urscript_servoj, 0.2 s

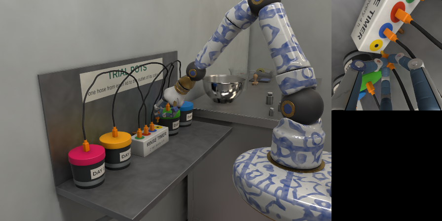R joints 36 24 25 121 -21 -2 1, 597 -93 129, 66 0 -76, 75 7 65, 6, tips 0 -6 143, 13 4 146, -13 4 145. Torso joints 534. Base. Camera 1 855 484, 49 -82 -29, -86 -51 -2
servoj([0.6223, 0.4115, 0.4376, 2.1089, -0.3705, -0.0400, 0.0216])
rq_move(244)
set_thumb([0.000, -0.006, 0.143])
set_index([0.013, 0.004, 0.146])
set_middle([-0.013, 0.004, 0.145])
set_torso([0.534])
set_base([0.000, 0.000, 0.0000])

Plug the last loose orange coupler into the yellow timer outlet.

servoj([0.6235, 0.4115, 0.4384, 2.1088, -0.3711, -0.0389, 0.0214])
rq_move(255)
set_thumb([0.000, 0.002, 0.138])
set_index([-0.007, -0.004, 0.134])
set_middle([0.007, -0.004, 0.134])
set_base([0.000, 0.000, 0.0004])
